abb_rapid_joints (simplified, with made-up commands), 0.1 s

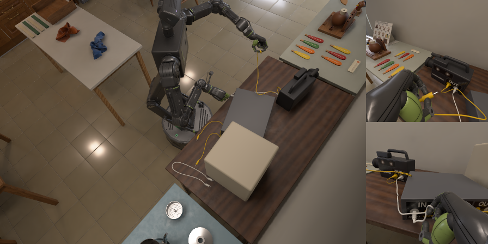R joints 11 39 -65 128 -32 -84 119, 380 -118 73, 48 32 -82, 76 -62 21, 7, tips 18 31 106, 18 62 107, 6 44 74, -10 40 66, -21 39 59. L joints 77 46 -80 101 51 -50 93, 593 105 259, 16 -59 -79, -97 -26 0, 0, tips 18 -35 106, 19 -55 108, 7 -45 63, -10 -43 56, -22 -42 51. Torso joints 467. Base. Camera 391 -1109 1501, -18 46 -87, 98 13 -14
T_ROB_R: MoveAbsJ [10.7,38.6,-65.2,128.2,-31.8,-83.8,119.0], v10, fine, tool0;
T_ROB_R: g_MoveTo 6.5;
T_ROB_R: Set_thumb [17.6,31.3,106.4];
T_ROB_R: Set_index [17.9,62.1,107.2];
T_ROB_R: Set_middle [6.4,43.6,74.0];
T_ROB_R: Set_ring [-9.7,40.2,65.8];
T_ROB_R: Set_little [-21.0,39.2,59.3];
T_ROB_L: MoveAbsJ [76.9,45.5,-79.6,101.3,50.6,-50.4,93.4], v10, fine, tool0;
T_ROB_L: g_MoveTo 0.4;
T_ROB_L: Set_thumb [17.7,-34.7,106.2];
T_ROB_L: Set_index [18.6,-55.5,107.7];
T_ROB_L: Set_middle [6.7,-44.9,62.8];
T_ROB_L: Set_ring [-9.8,-43.1,56.0];
T_ROB_L: Set_little [-21.7,-41.9,50.7];
Set_torso [467.1];
Set_base [0.0,0.0,0.0];

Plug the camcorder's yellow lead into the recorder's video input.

T_ROB_R: MoveAbsJ [10.6,39.5,-64.7,129.2,-31.4,-84.0,118.8], v40, fine, tool0;
T_ROB_R: g_MoveTo 7.0;
T_ROB_R: Set_thumb [17.6,31.2,106.5];
T_ROB_R: Set_index [17.9,62.1,108.2];
T_ROB_R: Set_middle [6.4,43.7,74.0];
T_ROB_R: Set_ring [-9.7,40.2,65.9];
T_ROB_R: Set_little [-20.6,39.5,58.7];
T_ROB_L: g_MoveTo 0.0;
T_ROB_L: Set_thumb [18.7,-47.6,99.5];
T_ROB_L: Set_index [21.7,-41.7,97.2];
T_ROB_L: Set_middle [6.6,-45.4,62.5];
T_ROB_L: Set_ring [-9.9,-43.1,56.1];
T_ROB_L: Set_little [-21.3,-41.9,50.7];
